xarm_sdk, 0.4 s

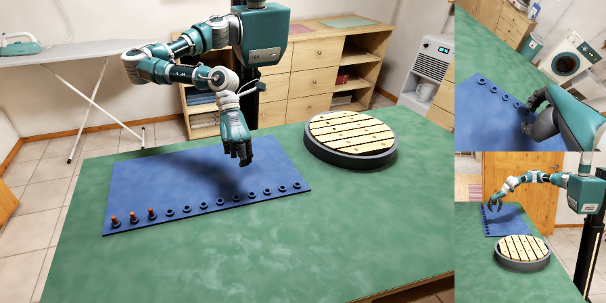R 562 -214 111, 4 2 -100, 100 0 4, 27, tips 15 26 124, 24 68 125, 6 68 125, -10 40 66, -22 39 59. Base. Camera 1127 -380 586, -78 17 -61, 24 97 -4
arm.set_servo_cartesian([562.3, -214.1, 111.1, 177.8, -1.2, 90.0])
arm.set_gripper_position(240)
arm.move_thumb(15.2, 26.0, 124.4)
arm.move_index(23.5, 68.0, 125.0)
arm.move_middle(6.1, 68.1, 125.5)
arm.move_ring(-9.8, 40.1, 66.0)
arm.move_little(-21.7, 38.9, 59.1)
base.move(0.0, 0.0, 0.0)

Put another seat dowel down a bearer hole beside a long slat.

arm.set_servo_cartesian([585.1, -322.4, 112.3, 178.6, -0.6, 82.9])
arm.set_gripper_position(242)
arm.move_thumb(15.2, 25.5, 125.1)
arm.move_index(23.5, 68.1, 124.9)
arm.move_middle(6.1, 68.4, 124.7)
arm.move_ring(-9.9, 40.0, 65.5)
arm.move_little(-21.2, 38.8, 58.8)
